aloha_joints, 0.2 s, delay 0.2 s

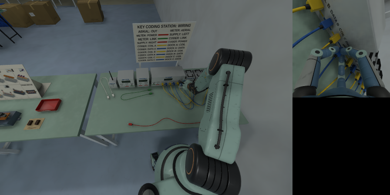R joints 31 56 101 140 36 -102, 598 -271 53, 77 -5 -64, 26 -88 39, 8, tips 0 -15 145, 5 3 142, -13 9 146. Torso joints 307. Base. Head -11 56. Camera 39 196 767, 54 -11 -83, -19 -98 0
[0.538, 0.970, 1.762, 2.449, 0.630, -1.786, 0.06, 0.000, -0.015, 0.145, 0.005, 0.003, 0.142, -0.013, 0.009, 0.146, 0.307, 0.000, 0.000, 0.000, -0.196, 0.983]

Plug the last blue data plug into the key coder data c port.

[0.537, 0.981, 1.736, 2.421, 0.619, -1.760, 0.00, 0.000, -0.009, 0.142, 0.005, 0.003, 0.142, -0.007, 0.000, 0.141, 0.307, 0.000, 0.000, 0.000, -0.196, 0.983]
